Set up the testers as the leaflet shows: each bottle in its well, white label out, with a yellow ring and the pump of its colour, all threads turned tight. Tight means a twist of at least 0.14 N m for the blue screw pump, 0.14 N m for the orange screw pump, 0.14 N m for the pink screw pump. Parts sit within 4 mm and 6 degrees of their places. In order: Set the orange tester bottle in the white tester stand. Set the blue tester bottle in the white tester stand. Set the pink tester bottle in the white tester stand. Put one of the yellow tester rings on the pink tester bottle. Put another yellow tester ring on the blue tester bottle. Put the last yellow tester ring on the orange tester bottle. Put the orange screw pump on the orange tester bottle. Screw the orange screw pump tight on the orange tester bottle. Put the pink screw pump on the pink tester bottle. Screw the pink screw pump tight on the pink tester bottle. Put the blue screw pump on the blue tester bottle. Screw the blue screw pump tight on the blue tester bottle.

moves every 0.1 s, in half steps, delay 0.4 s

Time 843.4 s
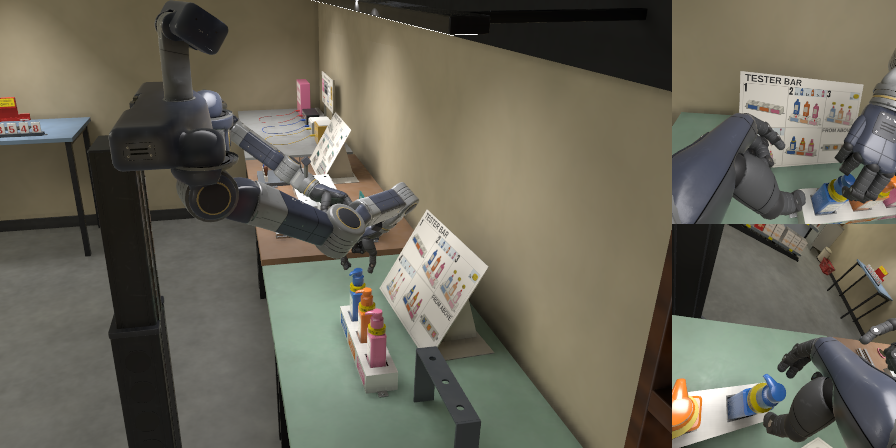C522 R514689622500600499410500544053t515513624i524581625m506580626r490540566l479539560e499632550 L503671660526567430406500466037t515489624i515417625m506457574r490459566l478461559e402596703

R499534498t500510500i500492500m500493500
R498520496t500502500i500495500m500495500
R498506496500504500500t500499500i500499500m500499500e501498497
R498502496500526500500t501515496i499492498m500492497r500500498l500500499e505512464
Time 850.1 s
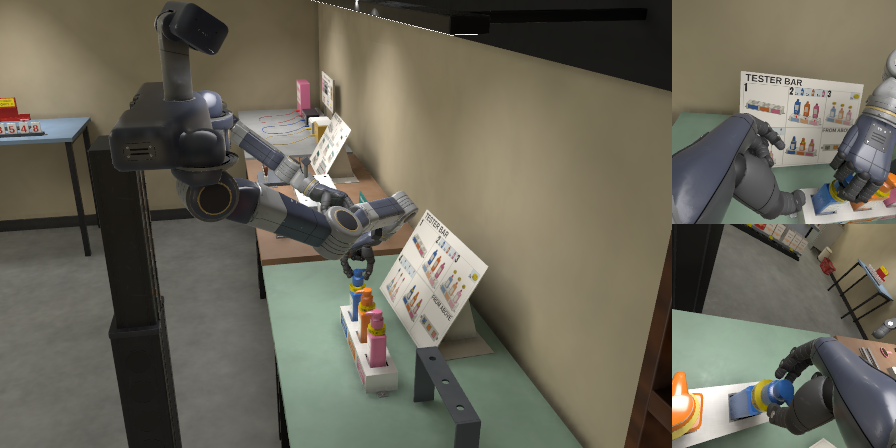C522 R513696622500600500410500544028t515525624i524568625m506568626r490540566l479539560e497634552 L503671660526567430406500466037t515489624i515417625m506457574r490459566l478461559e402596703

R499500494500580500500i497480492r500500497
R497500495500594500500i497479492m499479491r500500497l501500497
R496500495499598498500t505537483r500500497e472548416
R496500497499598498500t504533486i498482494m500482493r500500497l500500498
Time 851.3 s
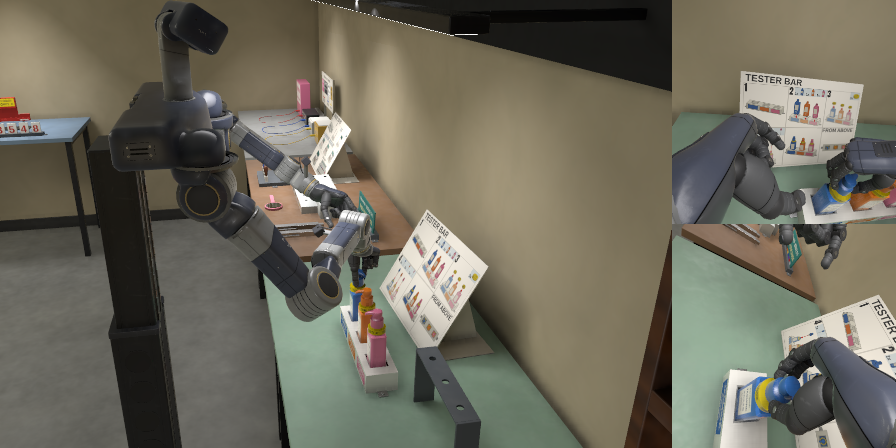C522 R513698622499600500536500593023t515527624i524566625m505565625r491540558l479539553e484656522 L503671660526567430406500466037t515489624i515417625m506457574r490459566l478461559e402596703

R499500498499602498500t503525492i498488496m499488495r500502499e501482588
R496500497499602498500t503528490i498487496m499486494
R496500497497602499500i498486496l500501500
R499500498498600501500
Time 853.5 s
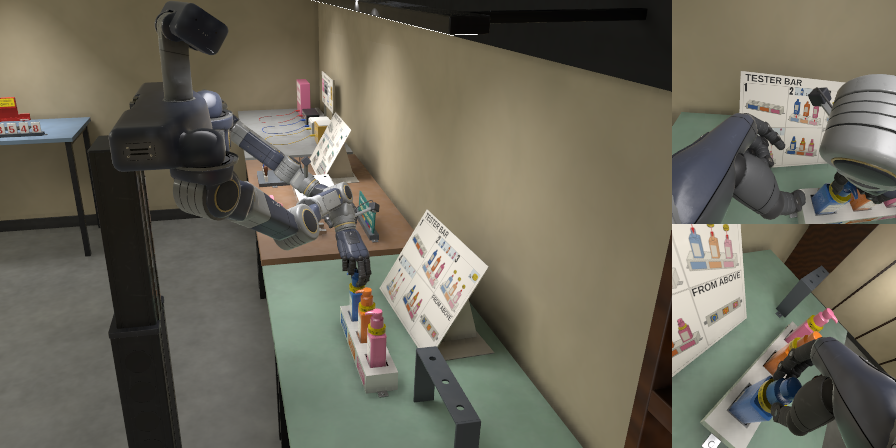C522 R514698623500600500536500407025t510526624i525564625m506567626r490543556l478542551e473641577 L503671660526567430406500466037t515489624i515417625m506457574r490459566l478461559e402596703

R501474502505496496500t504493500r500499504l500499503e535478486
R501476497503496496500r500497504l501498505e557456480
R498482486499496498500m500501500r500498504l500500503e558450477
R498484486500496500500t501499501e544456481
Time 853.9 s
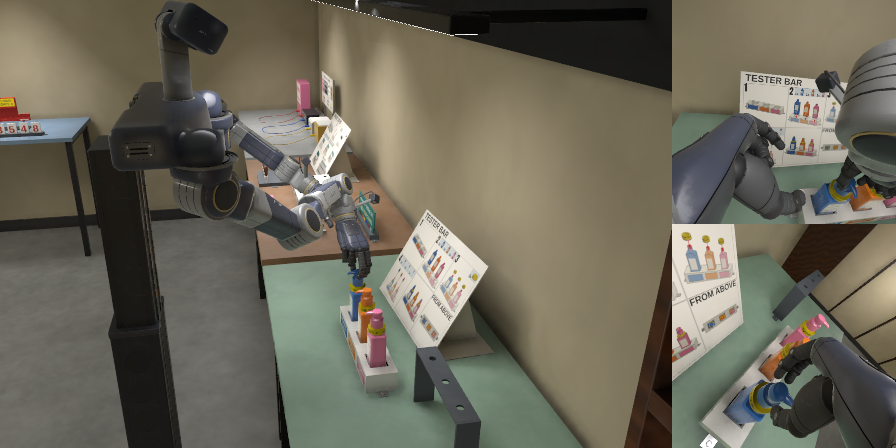C522 R513691622500600501536500407035t510522624i525570625m506573626r490543556l478542551e476640575 L503671660526567430406500466037t515489624i515417625m506457574r490459566l478461559e402596703

R499482487502496499500l500500502e533462487
R499480489502496499500r500500502e525470488
R498480490502496499500e519478493
R499472485503492496500r500501501l501500501e526476479
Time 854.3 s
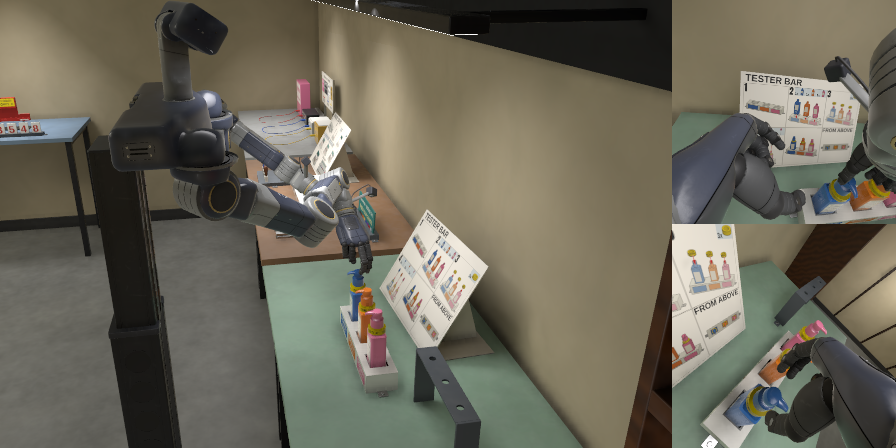C522 R514687622503600502540500408049t514515624i524579625m506579625r490540562l478540557e486634570 L503671660526567430406500466037t515489624i515417625m506457574r490459566l478461559e402596703

R503456470508482489500r500501501e544470448
R505446454512472483500e554470422
R504444438516466482500e551478406
R506444429517462481500l500499500e545482388
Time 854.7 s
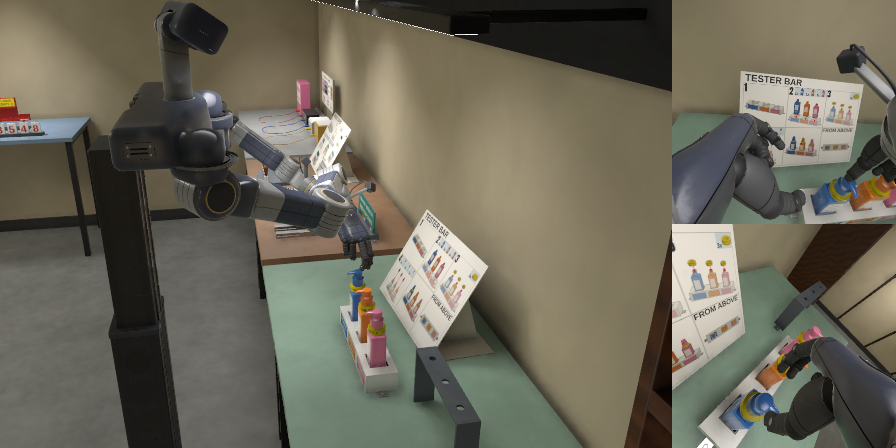C522 R514683620504600503542501409050t515514625i524579625m506579625r490539565l478540559e492628567 L503671660526567430406500466037t515489624i515417625m506457574r490459566l478461559e402596703

R509448421521458479500e536480370
R510460409523456478500e522484344
R511472402525456482500e500488321
R512484404524460484500e476486317
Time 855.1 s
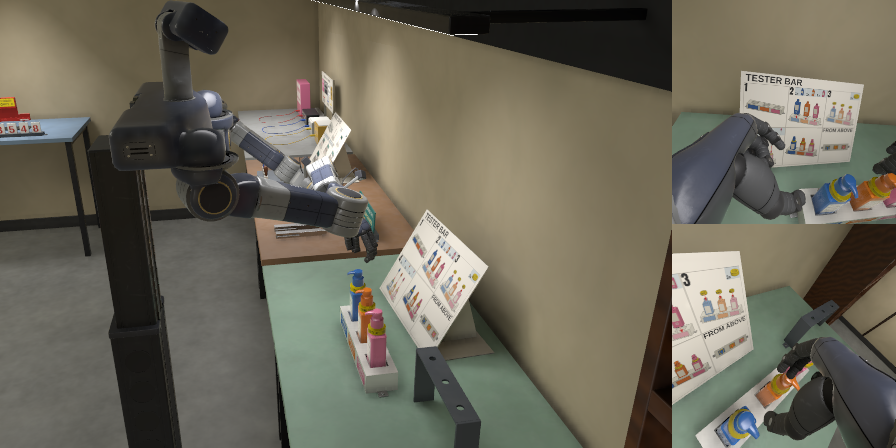C522 R515672611514598514559503419050t515514625i524579625m506579625r490540566l479540559e503622550 L503671660526567430406500466037t515489624i515417625m506457574r490459566l478461559e402596703

R513494405523464487500e446486315
R515500409522466490500e416484316
R514504412522466490500e386482328
R513508414523466492500
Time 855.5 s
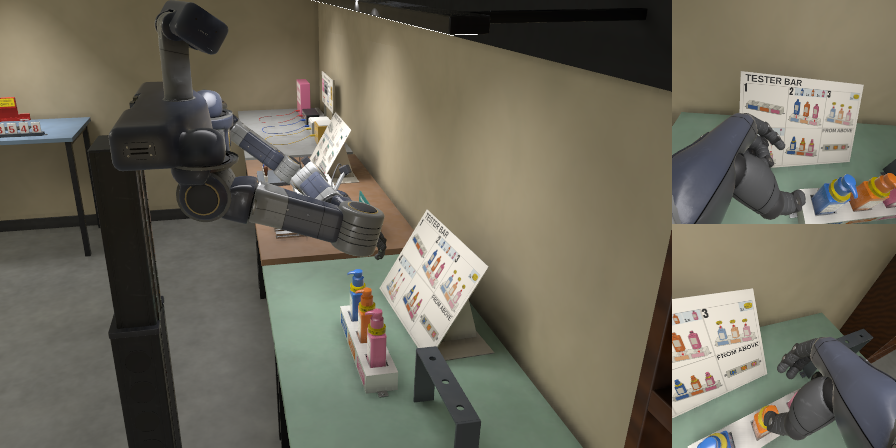C522 R519663593521591536583504444050t515514625i524579625m506579625r490540566l479539559e507618516 L503671660526567430406500466037t515489624i515417625m506457574r490459566l478461559e402596703

R513512414523466493500e344490374
R515516414523466493500e348490408
R514516423522472494500
R516514440518478496500
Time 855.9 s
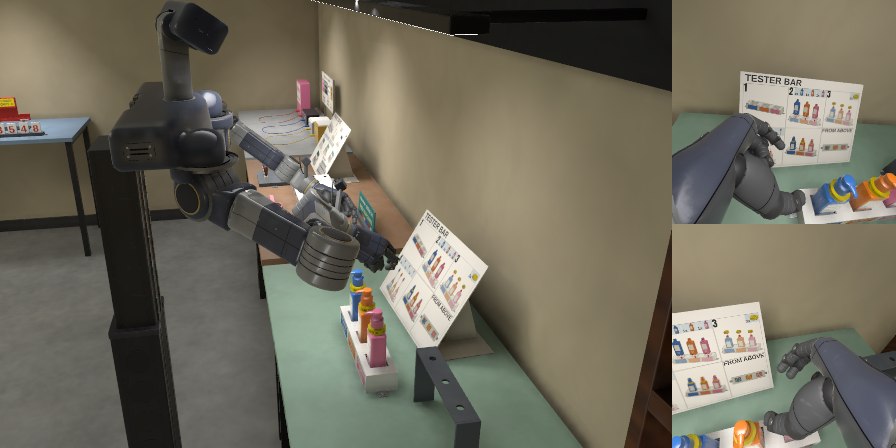C522 R522663574516582556595503469050t515514625i524579625m506579625r490540566l479539559e490615477 L503671660526567430406500466037t515489624i515417625m506457574r490459566l478461559e402596703

R512510464512486497500
R506504484
hold
R497498499
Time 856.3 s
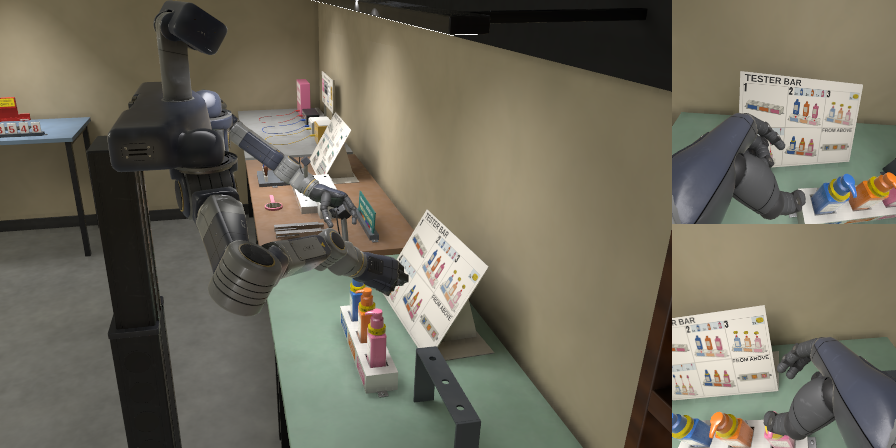C522 R524666557504571571600501493050t515514625i524579625m506579625r490540566l479539559e460610456 L503671660526567430406500466037t515489624i515417625m506457574r490459566l478461559e402596703

hold
hold
hold
hold
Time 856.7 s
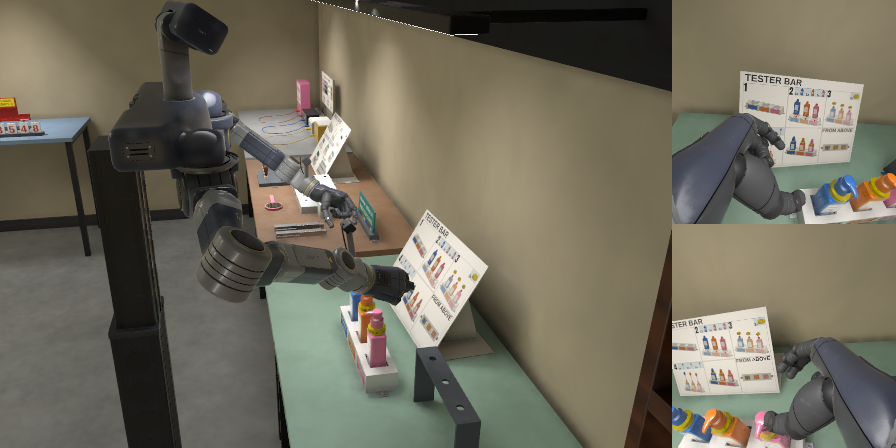C522 R526667553500567574600500500050t515514625i524579625m506579625r490540566l479539559e458605455 L504671660525567430406500466037t515489624i515417625m506457574r490459566l478461559e402596703

hold
hold
hold
hold
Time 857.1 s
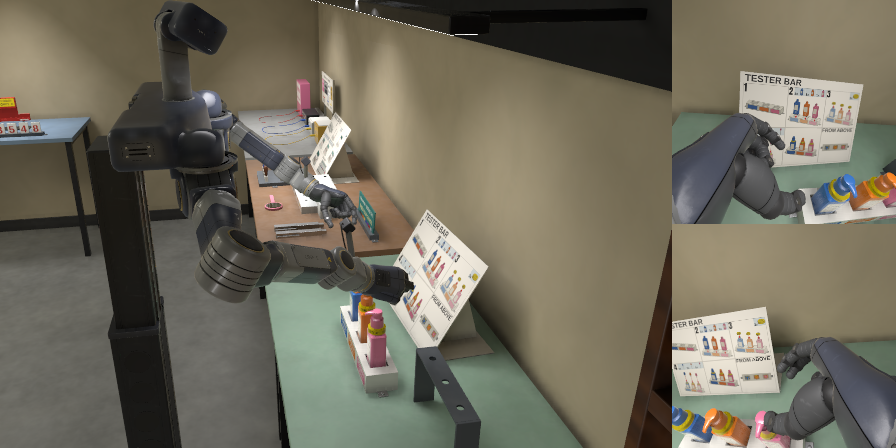C522 R525667553501567574600500499050t515514625i524579625m506579625r490540566l479539559e458605455 L503671660526567430406500466037t515489624i515417625m506457574r490459566l478461559e402596703

hold
hold
hold
hold
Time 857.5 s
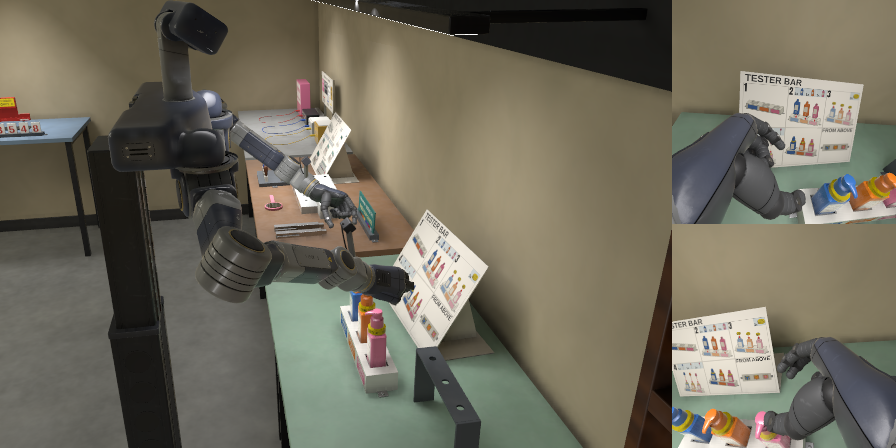C522 R526667553501567574600500499050t515514625i524579625m506579625r490540566l479539559e458605455 L503671660526567430406500466037t515489624i515417625m506457574r490459566l478461559e402596703

hold
hold
hold
hold
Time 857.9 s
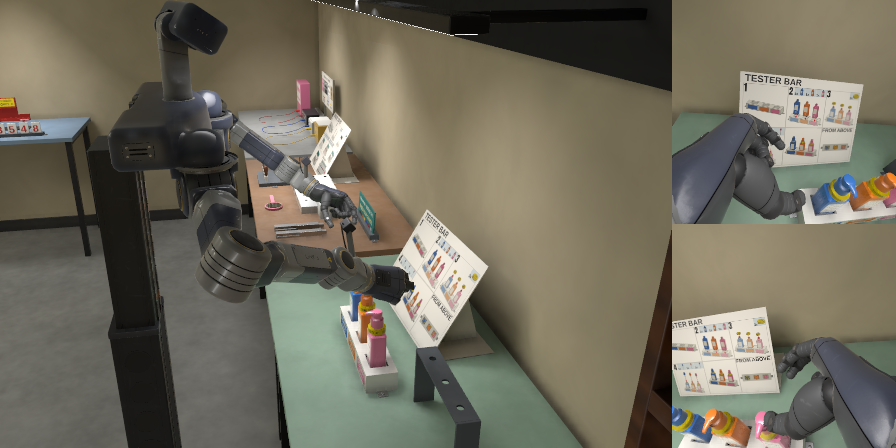C522 R526667553501567574600500499050t515514625i524579625m506579625r490540566l479539559e458605455 L503671660526567430406500466037t515489624i515417625m506457574r490459566l478461559e402596703

done
